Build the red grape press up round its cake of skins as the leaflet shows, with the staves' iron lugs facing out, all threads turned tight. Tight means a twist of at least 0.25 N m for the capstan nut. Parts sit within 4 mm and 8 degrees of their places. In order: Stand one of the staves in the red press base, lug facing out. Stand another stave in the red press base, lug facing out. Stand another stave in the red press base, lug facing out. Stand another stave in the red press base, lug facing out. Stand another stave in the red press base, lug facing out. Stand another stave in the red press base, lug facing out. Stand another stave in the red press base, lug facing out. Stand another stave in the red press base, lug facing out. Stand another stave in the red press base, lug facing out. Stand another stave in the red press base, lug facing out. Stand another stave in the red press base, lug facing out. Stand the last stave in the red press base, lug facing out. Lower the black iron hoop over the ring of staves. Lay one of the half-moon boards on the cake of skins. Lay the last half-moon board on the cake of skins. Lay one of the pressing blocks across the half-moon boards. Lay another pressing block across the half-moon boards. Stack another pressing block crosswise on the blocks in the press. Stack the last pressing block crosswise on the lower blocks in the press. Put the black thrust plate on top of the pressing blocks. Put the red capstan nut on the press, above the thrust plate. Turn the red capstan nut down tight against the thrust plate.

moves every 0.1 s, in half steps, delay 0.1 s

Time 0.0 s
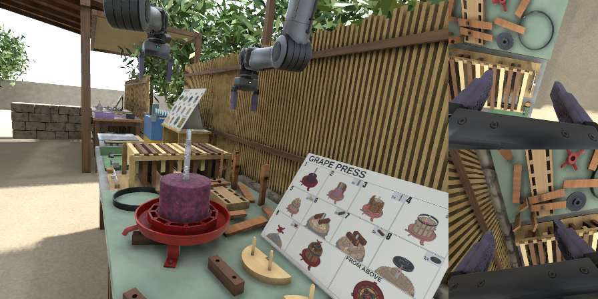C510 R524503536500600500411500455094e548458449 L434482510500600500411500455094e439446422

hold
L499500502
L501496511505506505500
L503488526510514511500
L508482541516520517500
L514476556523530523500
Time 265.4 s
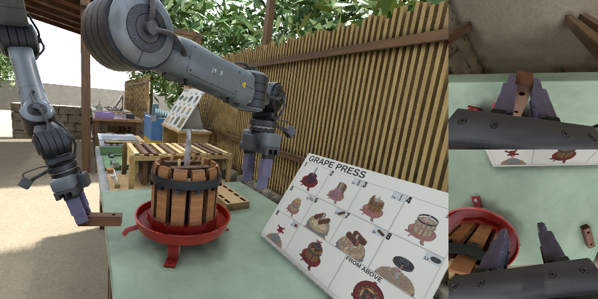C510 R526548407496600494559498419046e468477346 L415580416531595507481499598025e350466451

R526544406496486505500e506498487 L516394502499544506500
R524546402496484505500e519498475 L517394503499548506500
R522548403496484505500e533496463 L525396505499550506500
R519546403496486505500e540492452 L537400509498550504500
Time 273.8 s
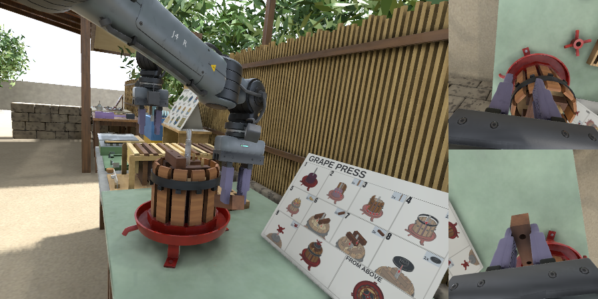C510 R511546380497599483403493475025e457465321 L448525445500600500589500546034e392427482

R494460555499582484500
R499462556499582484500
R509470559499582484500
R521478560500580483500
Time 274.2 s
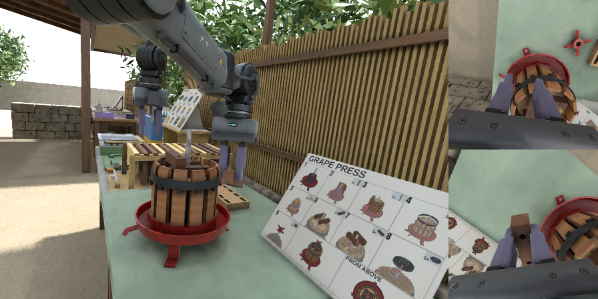C510 R510538392500599483407506536025e474468319 L448525445500600500589500546034e392427482

R518482563501582483500
R509482564502582484500
R499482566503582483500
R488482568502580482500
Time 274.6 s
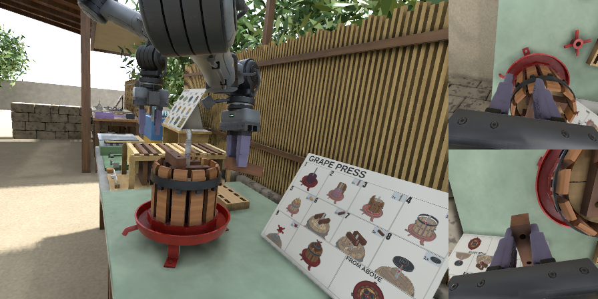C510 R513534406502599483448515584025e490473329 L448525445500600500589500546034e392427482

R481480568502580482500
R475480567503582483500
R463480563504582485500
R454480560506582484500
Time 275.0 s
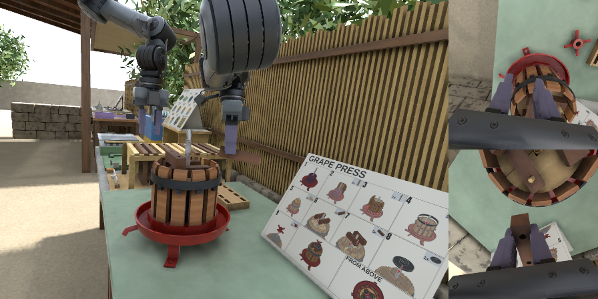C510 R508530421505598482509517598025e504474342 L448525445500600500589500546034e392427482

R442482551505582482500
R431484541505582482500
R431494544508582483500
R437508554508580483500
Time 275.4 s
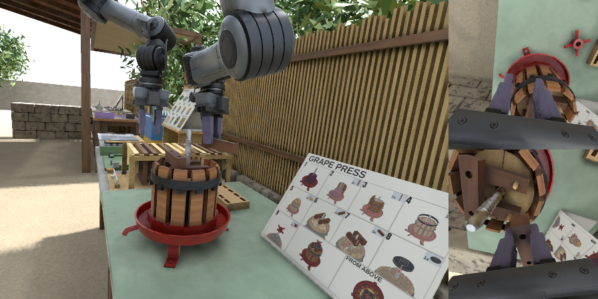C510 R494526432508598483567508574025e512474358 L448525445500600500589500546034e392427482

R452518540505558489500
R466524511502528496500
R482520491501510497500
R493508493
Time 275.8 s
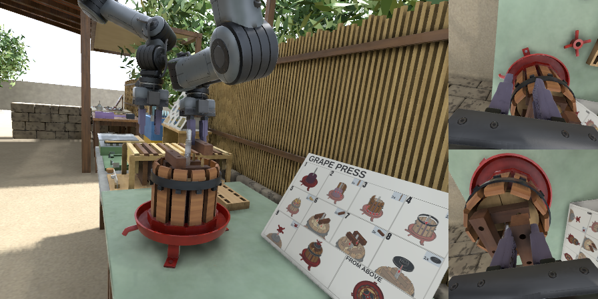C510 R485530438509598482588501547025e508475368 L448525446500600500589500546034e392427482

hold
hold
hold
R500504500
R498508501
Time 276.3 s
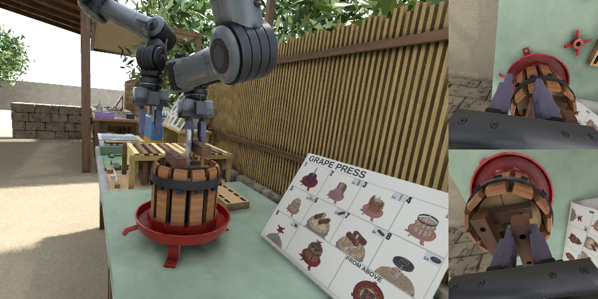C510 R485531437509598483589500546025e508476368 L448525445500600500589500546034e392427482

R498510501
R498510501
R500510500
R500510500
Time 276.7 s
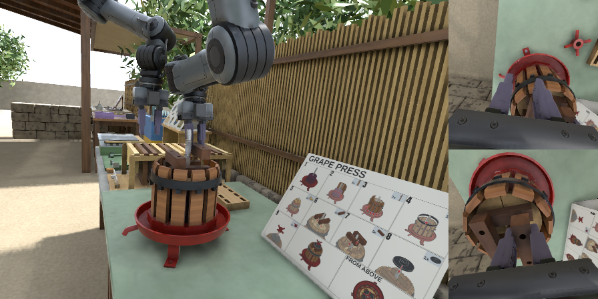C510 R484533437509598482589500546025e506476368 L448525445500600500589500546034e392427482

R500512500
R501512502
R500510500
R500510500
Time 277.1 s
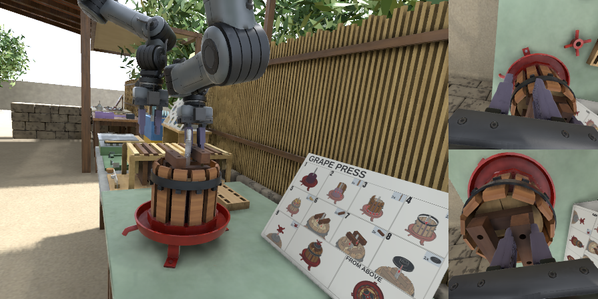C510 R484535437509598482589500546025e504477367 L448525445500600500589500546034e392427482

R500510500
R500510500
R500512500
R500510500
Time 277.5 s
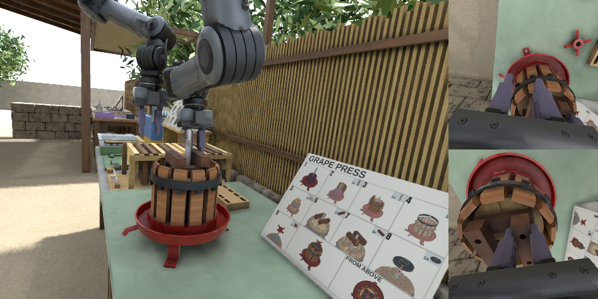C510 R484538437509598482589500546025e502477367 L448525445500600500589500546034e392427482

R500500500
hold
hold
hold
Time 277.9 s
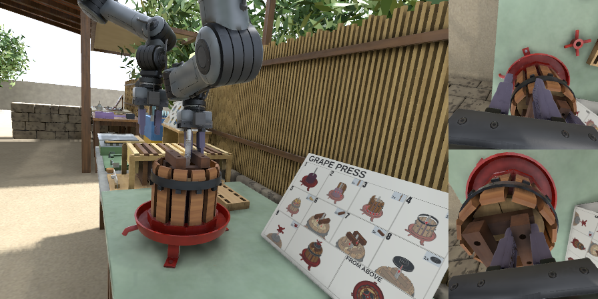C510 R484538437509598482589500546025e502477367 L448525445500600500589500546034e392427482

hold
hold
R500500500500500500510
R501500502500500500509
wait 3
R498486501 L497494509
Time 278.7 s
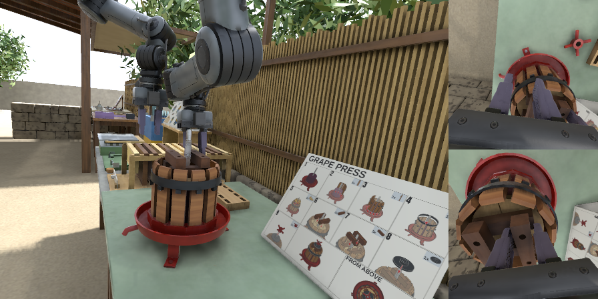C510 R484538438509598482589500546034e502477367 L448525445500600500589500546034e392427482

R497464507 L494484523
R496448519504518499500 L491472544
R494440531511546498500 L487462559
R498456544515566497500 L486464558
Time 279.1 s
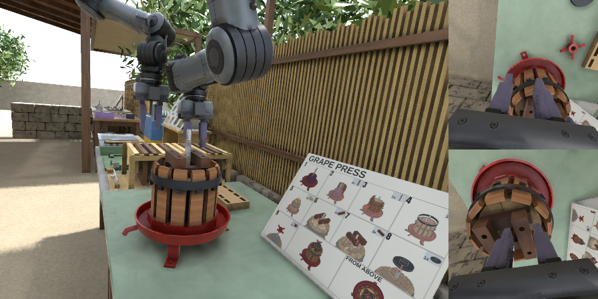C510 R484531439508598484591499541034e506476369 L447522451500600500589500546034e389424485

R504486560518576498500 L489474541
R507508568516578499500 L493486522
R509518571516578502500
R510516561514566503500e440508528
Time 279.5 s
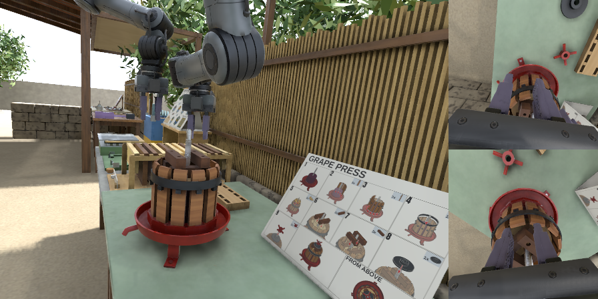C510 R485527454503600494598496479034e504475378 L444516460500600500589500546034e383418488

R506514544508546502500e447504518 L500500500
R505510526506526501500e466502513
R502504511e487500506
R501500502e498500501
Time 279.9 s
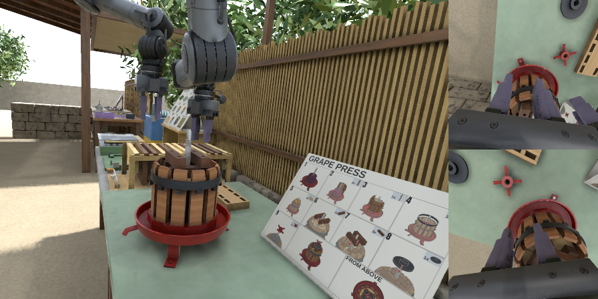C510 R486530463499600500586500450034e493476383 L444516460500600500589500546034e383418488

Re502500499
hold
hold
B501500497
B504500488
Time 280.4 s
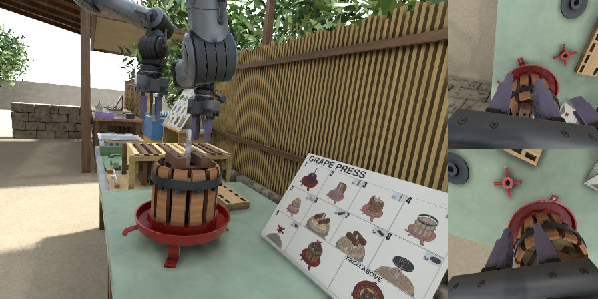C510 R486530463500600500587500450034e493476383 L444516460500600500589500546034e383418488

B507501475
B510501463
B514500452
B517500443
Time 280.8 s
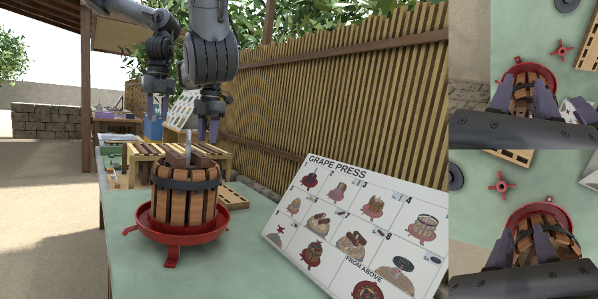C510 R493530460500600500583500444034e494476381 L451516461500600500592500540034e392418493

B519501436
B520501431
B521500427
B521500425
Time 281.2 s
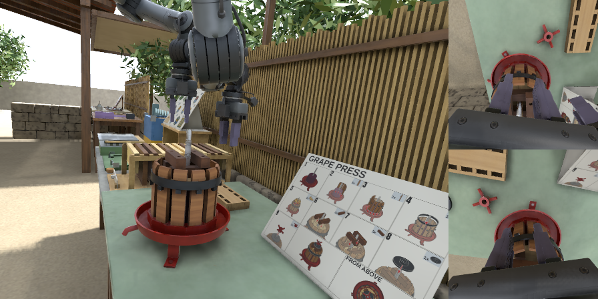C510 R511530453500600500571500429034e497476374 L470516461500600500598500522034e418418504

B521500426
B521501429
B520501433
B517500439
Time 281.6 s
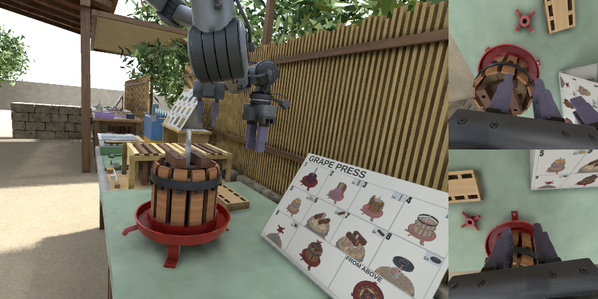C510 R530530439500600500553500415034e498476366 L493516456500600500600500499034e451418510

B515500448
B512501458
B509501469
B505500481
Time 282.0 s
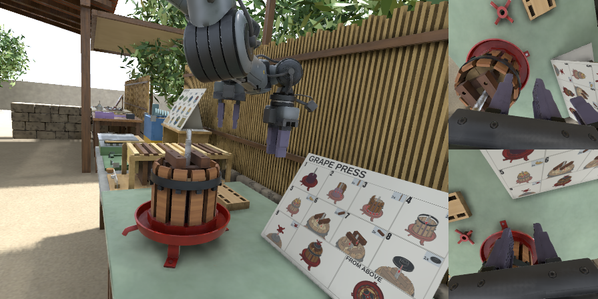C510 R542530426500600500538500407034e498476359 L508516450500600500598500482034e476418509

B502500492
hold
hold
hold
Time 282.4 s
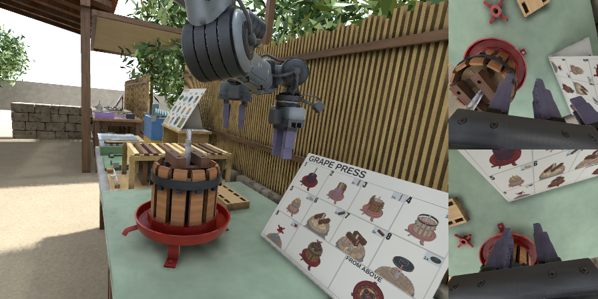C510 R544530423500600500534500406034e498476358 L510516448500600500598500479034e481418509

hold
L487514517500490500528
L473528536500476500500
L457544554500462500500
